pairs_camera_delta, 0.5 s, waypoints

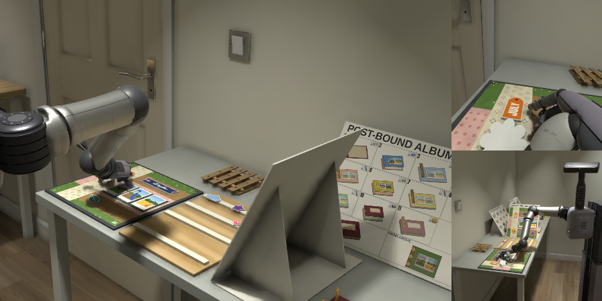R -328 80 1706, -32 47 82, 86 -22 46, 54, tips 15 -5 103, 12 87 104, 6 36 62, -8 34 55. Base. Camera 1509, 3 -94 -35

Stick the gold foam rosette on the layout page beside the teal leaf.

position x=+0 y=+0 z=+0 rotation rx=+0.1 ry=+0.1 rz=-0.1 grip=+1 thumb thumb_x=-1 thumb_y=+0 thumb_z=+0 index index_x=+0 index_y=+1 index_z=-1 middle middle_x=+0 middle_y=+0 middle_z=+0 ring ring_x=+0 ring_y=+0 ring_z=-1 | base forward=+0 left=+0 turn_left=+0.0
